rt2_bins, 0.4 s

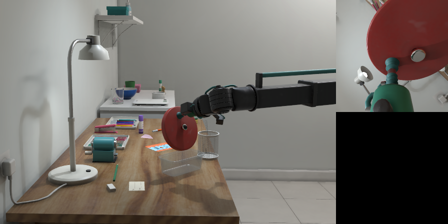R 598 788 199, 92 -3 -38, -35 35 -87, 0. Camera -283 1708 451, 70 -69 -19, -70 -71 1

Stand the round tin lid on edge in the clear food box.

0 138 118 122 128 120 128 255
